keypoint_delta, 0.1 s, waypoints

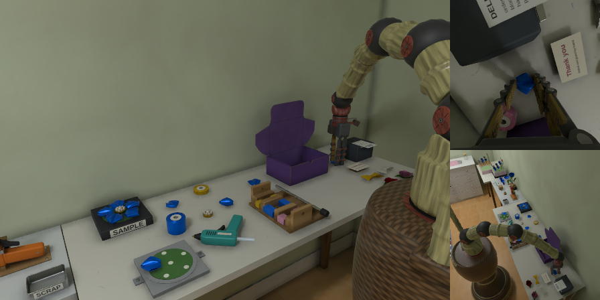R 491 543 1311, 0 100 0, 23 0 -97, 40. Base. Camera 564, -1 35 94, 100 3 0

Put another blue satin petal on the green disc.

R501502500500501492498500501 B500500500
